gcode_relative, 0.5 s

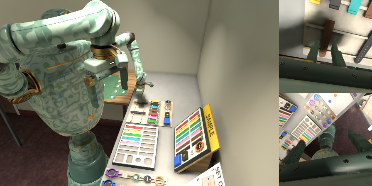R 463 -158 583, 3 0 -100, -10 -99 0, 110. L 141 498 48, 0 0 -100, 40 -92 0, 31. Base. Camera 790 -491 885, -46 70 -55, 83 55 -1

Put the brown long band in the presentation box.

T2 G91 G1 X-0.9 Y0.2 Z-15.5
